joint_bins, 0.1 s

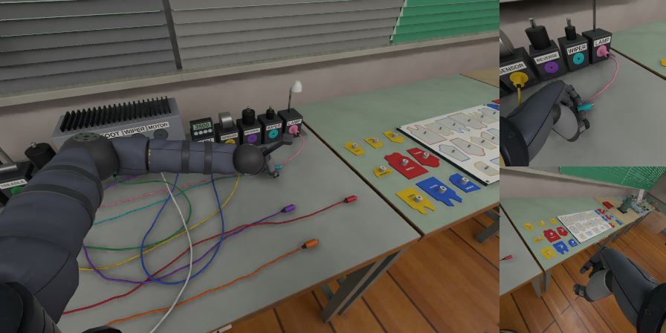R joints 87 86 -46 119 -92 93 -123, 430 -381 1090, 8 24 -97, 94 -34 0, 13, tips 15 27 125, 15 67 126, 7 43 74, -10 40 66, -22 39 60. L joints 78 40 -95 99 -148 60 -59, 646 129 798, 28 -43 -86, -84 -54 -1, 0, tips 17 -38 105, 18 -62 107, 6 -43 66, -10 -40 58, -21 -40 53. Torso joints 578. Base. Head 20 43. Camera 128 28 1296, 69 25 -68, 34 -94 0

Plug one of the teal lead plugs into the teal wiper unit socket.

128 128 128 128 128 128 128 35 128 128 128 128 128 128 128 128 128 128 128 128 128 128 128 129 128 131 129 132 133 133 0 128 128 128 128 128 128 128 128 128 128 128 128 128 128 128 128 128 128 128 128 128
